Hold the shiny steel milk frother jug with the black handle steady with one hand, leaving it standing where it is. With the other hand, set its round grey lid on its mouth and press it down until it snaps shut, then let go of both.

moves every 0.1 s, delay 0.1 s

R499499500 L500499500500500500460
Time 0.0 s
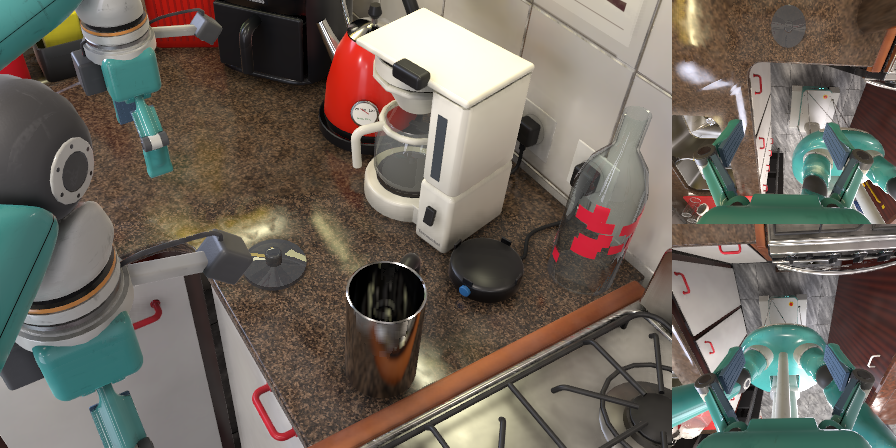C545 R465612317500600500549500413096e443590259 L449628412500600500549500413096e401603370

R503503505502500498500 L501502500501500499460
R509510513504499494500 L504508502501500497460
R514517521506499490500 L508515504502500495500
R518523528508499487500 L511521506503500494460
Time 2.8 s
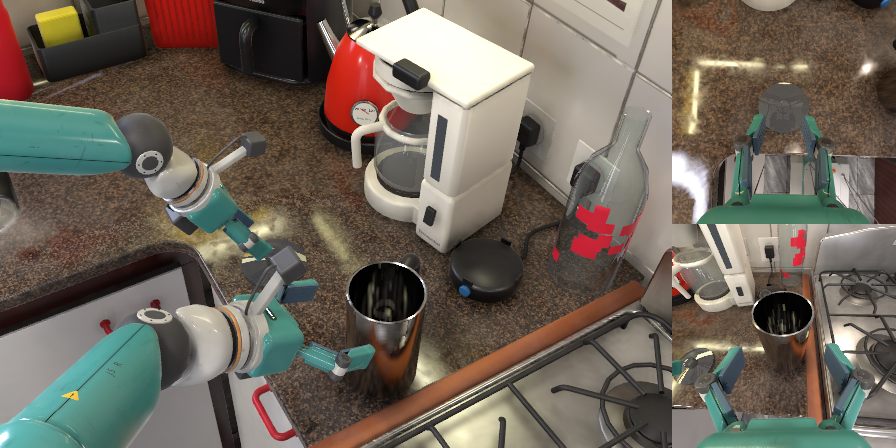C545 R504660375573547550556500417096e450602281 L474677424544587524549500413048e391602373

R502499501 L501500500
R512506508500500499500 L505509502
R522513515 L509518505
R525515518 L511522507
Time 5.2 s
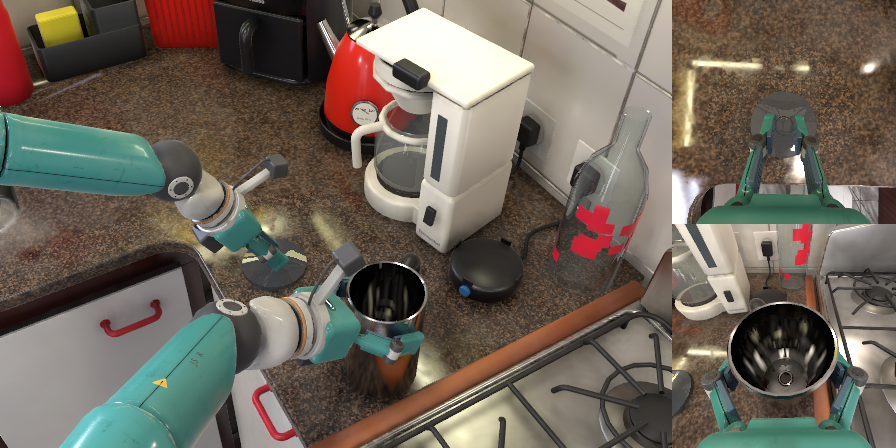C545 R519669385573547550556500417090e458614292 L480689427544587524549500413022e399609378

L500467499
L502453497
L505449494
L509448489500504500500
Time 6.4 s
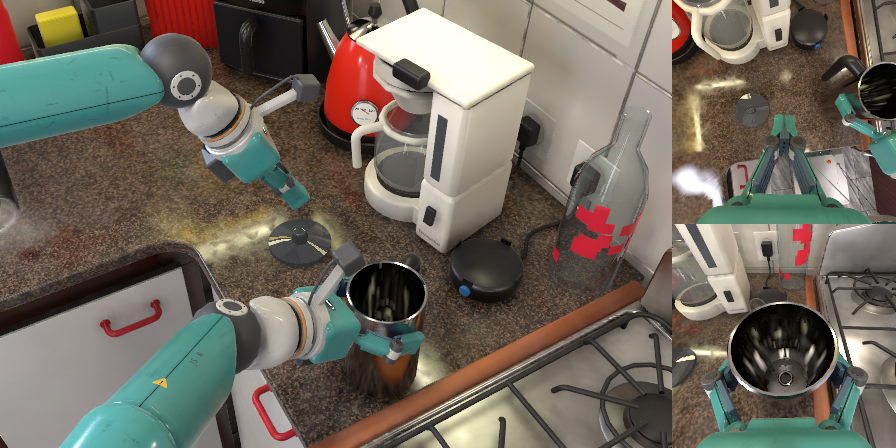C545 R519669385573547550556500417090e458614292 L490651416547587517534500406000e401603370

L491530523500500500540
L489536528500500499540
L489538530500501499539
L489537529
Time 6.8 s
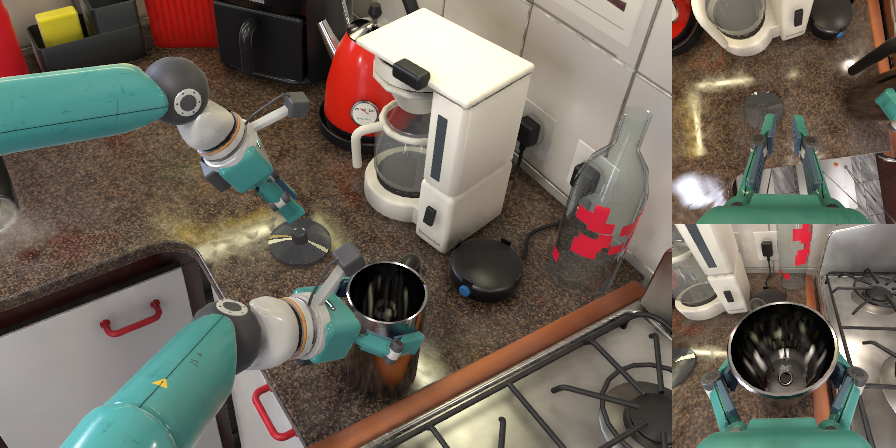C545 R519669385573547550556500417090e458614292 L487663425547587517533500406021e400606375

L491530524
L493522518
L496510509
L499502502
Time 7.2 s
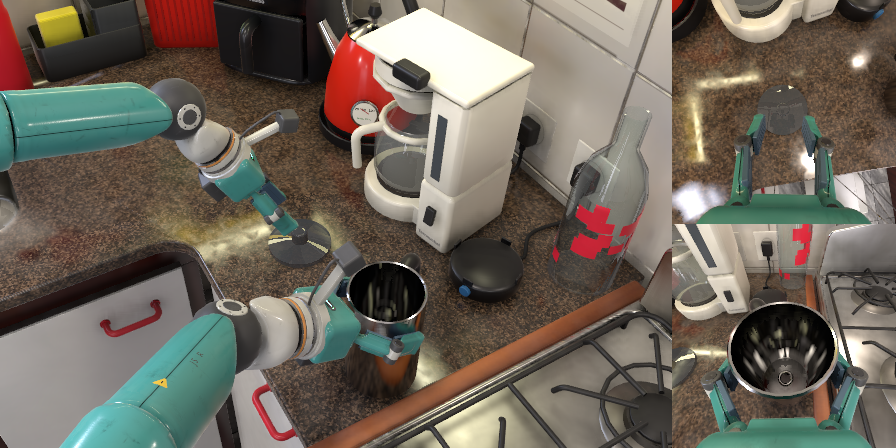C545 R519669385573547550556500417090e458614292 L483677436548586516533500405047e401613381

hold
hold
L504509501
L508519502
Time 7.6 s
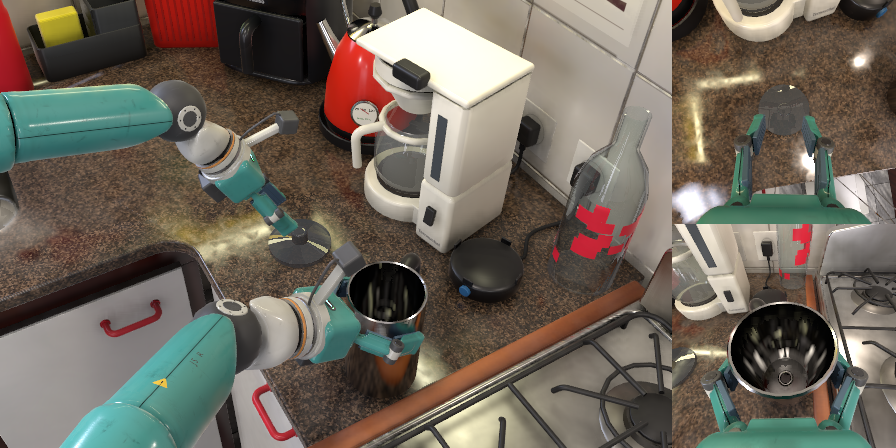C545 R519669385573547550556500417090e458614292 L483678436548586516533500405047e401613382

L510522503
L510519504500499500500
L508515503
L505510502
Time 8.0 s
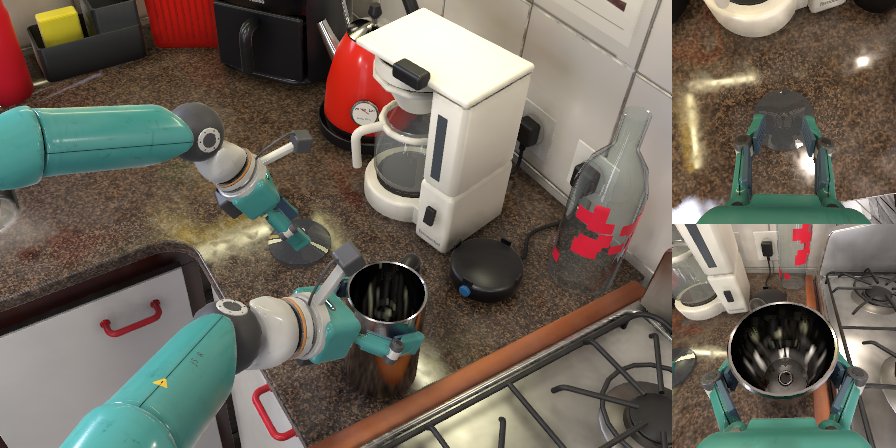C545 R519669385573547550556500417090e458614292 L488688438547587516533500406047e406618384

L502504501
hold
hold
L500498499500500500460
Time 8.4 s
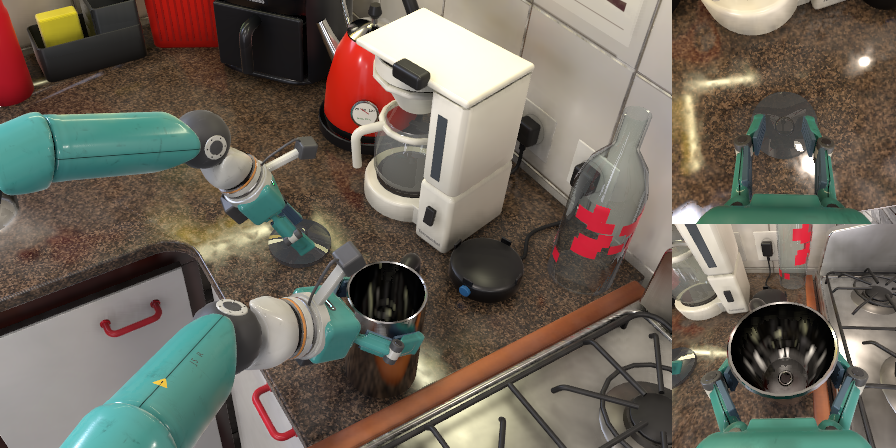C545 R519669385573547550556500417090e458614292 L489690438547587517533500406047e407620385

L500499499500500500460
L500499500500500500460
L499499500500500500460
L499499500500500500466
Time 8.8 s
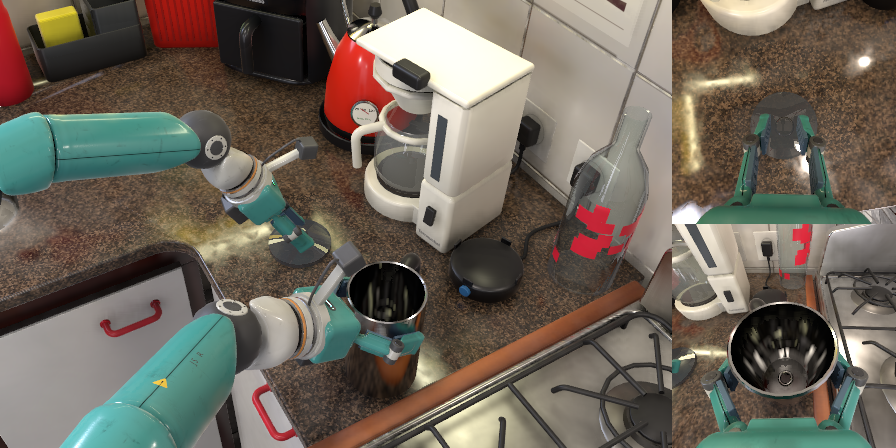C545 R519669385573547550556500417090e458614292 L489690438547587517533500406028e408620385

hold
hold
hold
L500483500
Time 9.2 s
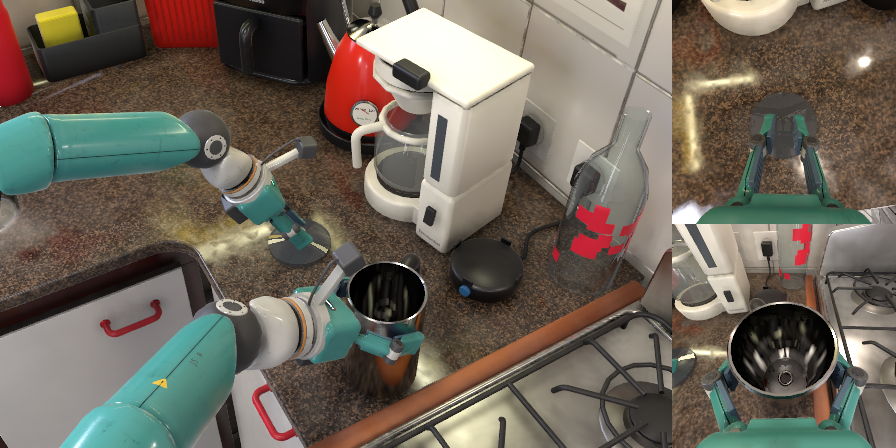C545 R519669385573547550556500417090e458614292 L489690438547587517533500406022e407620385

L500465499
L502451495
L504447491500501500500
L508445486500503500500
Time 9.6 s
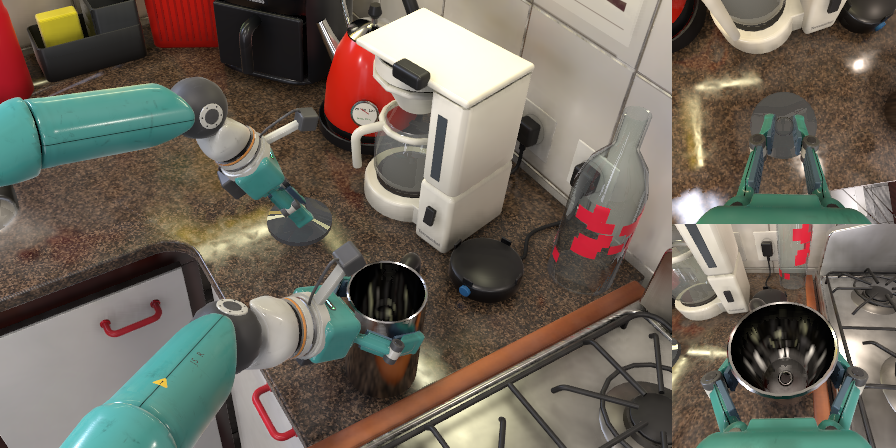C545 R519669385573547550556500417090e458614292 L490674437547587517533500406022e407617382

L511448479500505500500
L515454471500507500500
L518461465500507500500
L521469459500507500500
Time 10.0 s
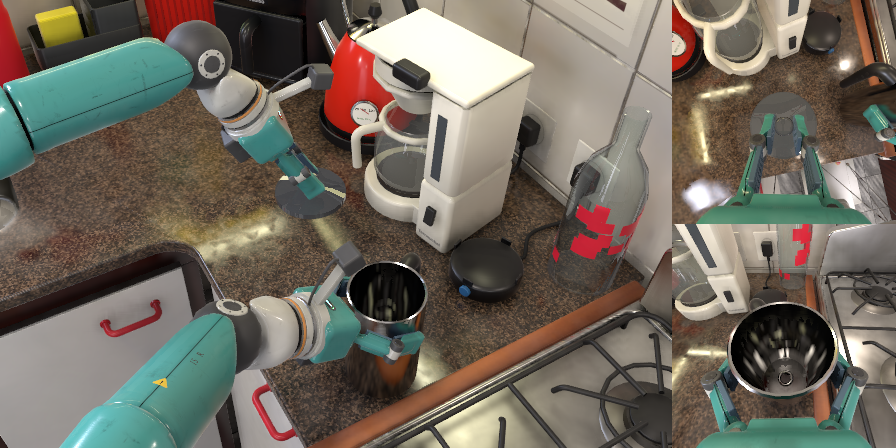C545 R519669385573547550556500417090e458614292 L495653427548587513525500403022e410614377

L524477455500508500500
L525485453500508500500
L526491451500507500500
L526495450500507500500
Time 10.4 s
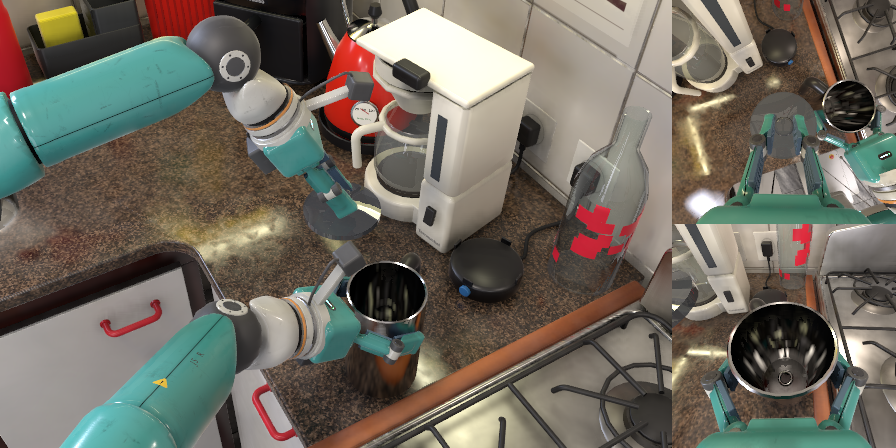C545 R519669385573547549556500417090e458614292 L506645407549587508515501401022e415611369

L525498451500507500500
L522499458
L517499467
L509498482
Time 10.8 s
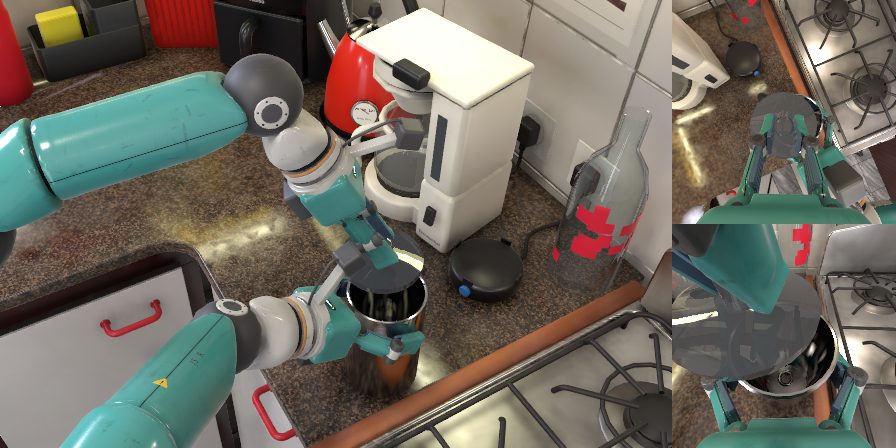C545 R519669385573547550556500417090e458614292 L515644389549587505507501400022e421611361

L503498494
hold
L499499500
hold
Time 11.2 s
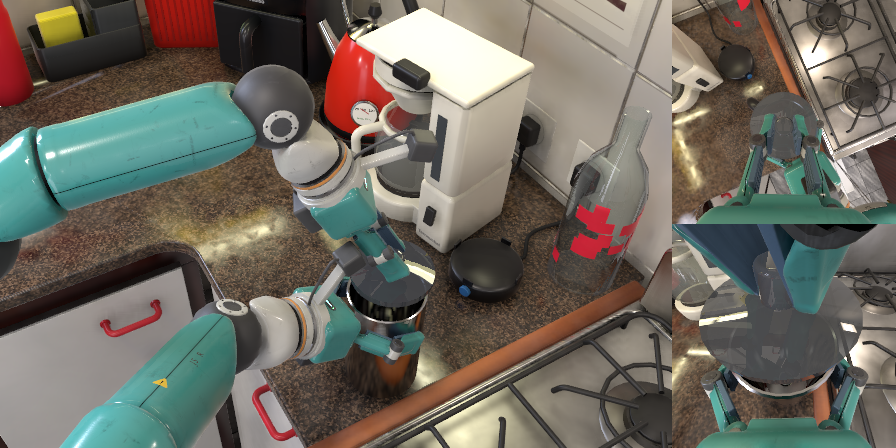C545 R519669385573547550556500417090e458614292 L518644384549587504507501400022e423611359

hold
L497506499499500499500
L495512498
L496512499
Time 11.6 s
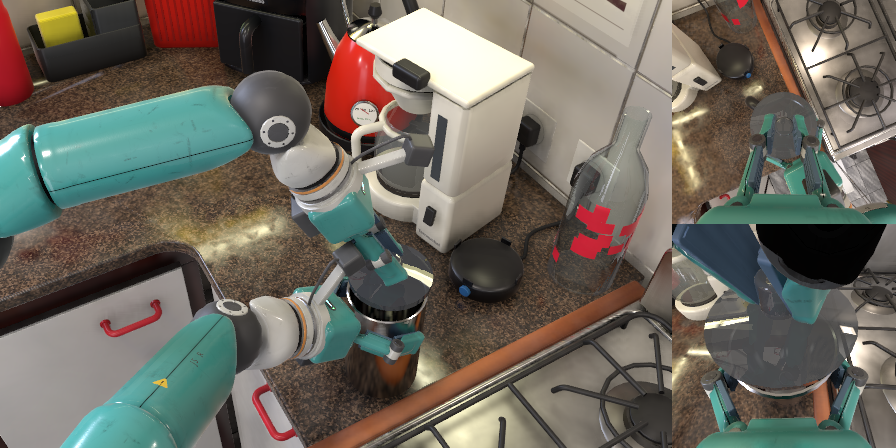C545 R519669385573547550556500417090e458614292 L517647384550587504507500400022e422610360

L499509499
L500508500
L499508500
L499510500
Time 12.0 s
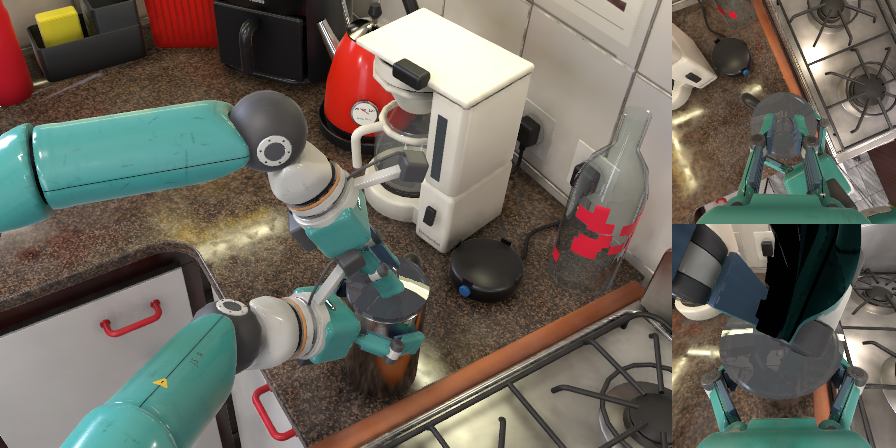C545 R519669385573547550556500417090e458614292 L517651384551586504507500400022e419608361

L499515500
L499519500
R499499500 L499522500
R499501500 L500523500
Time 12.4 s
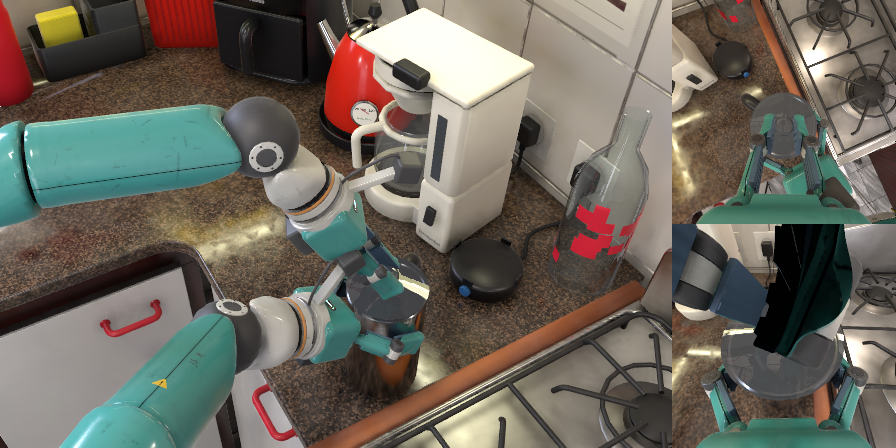C545 R519669385573547550556500417090e458615292 L517651384553584504507500400022e417607361

R499502500 L500522500
L500515500
L500508500
L499502500
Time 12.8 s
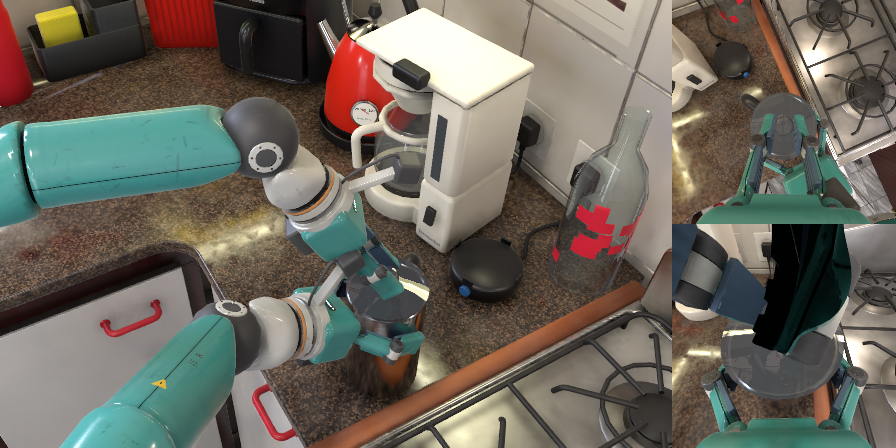C545 R519669385573546550556500417090e458615292 L517651384553585504507500400022e417607361

L499496500
L499495500
hold
hold
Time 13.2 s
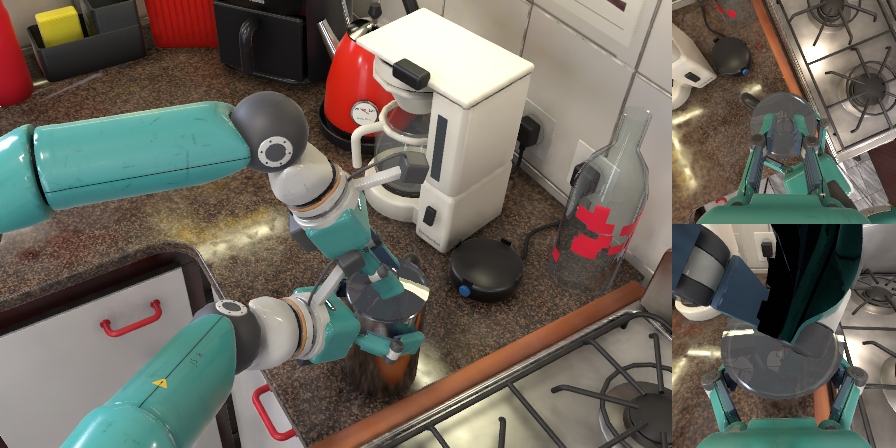C545 R519669385573546550556500417090e458614292 L517651384550587503507500400022e419609360

R499501500 L499497500
R499499500500500500510 L499498500500500500518
hold
hold
hold
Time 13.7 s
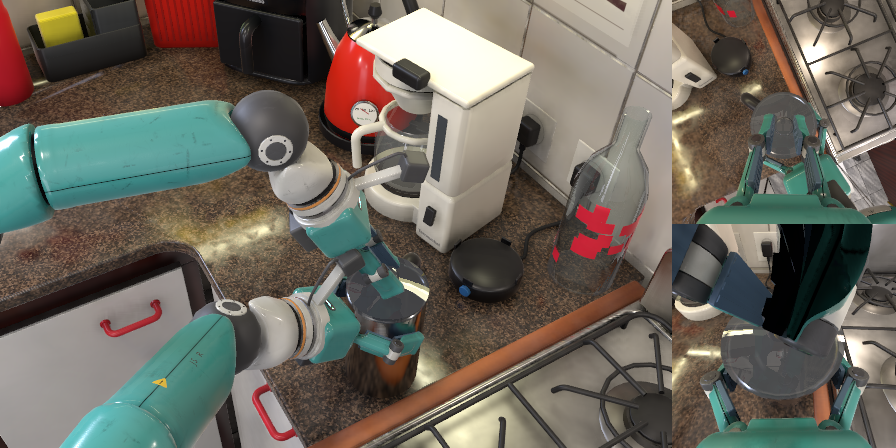C545 R519669385573547549556500417094e458614292 L517650384550587503507500400028e419609361

hold
hold
R499497499 L499499500500500500520
R494494495 L494492499
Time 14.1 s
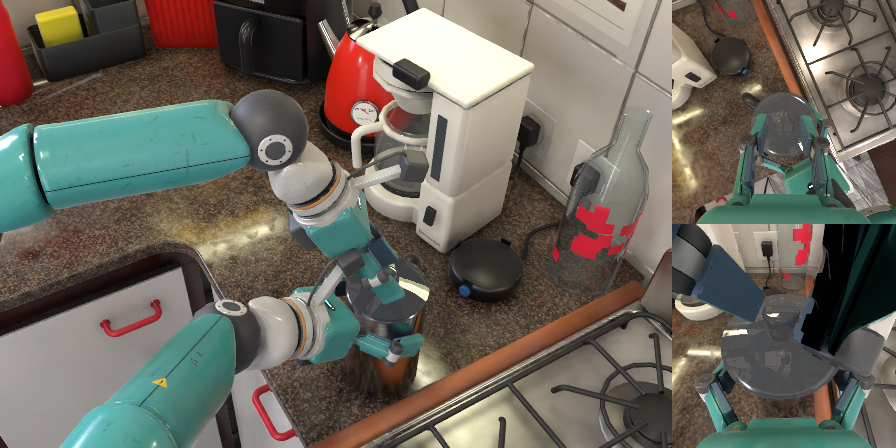C545 R519669385573547550556500417096e458614292 L517651384550587503507500400040e419609361

R487490491 L489483498500500500540
R478485486 L481475495500500499539
R472481482 L476472492
R467478478 L473472488
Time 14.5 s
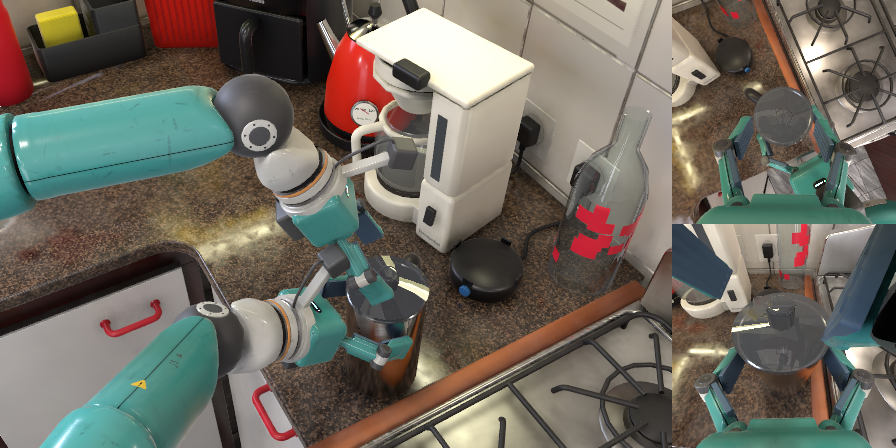C545 R514666381573546550556500417096e455610288 L512645383550586503507500400083e415605360

R466478477 L473476486
R471481480 L477482488
R478485485 L483487491
R489492492 L491494496
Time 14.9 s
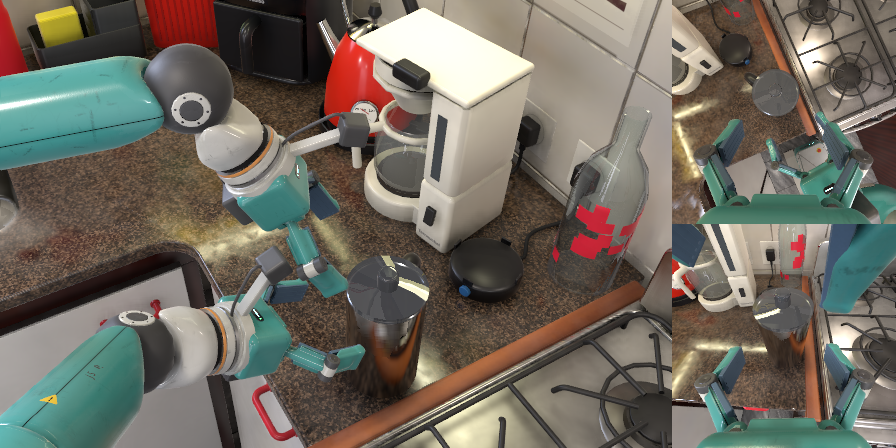C545 R500657372573546550556500417096e448599279 L501635378551586503507500400095e403597358

hold
R500500500
L500499500
hold
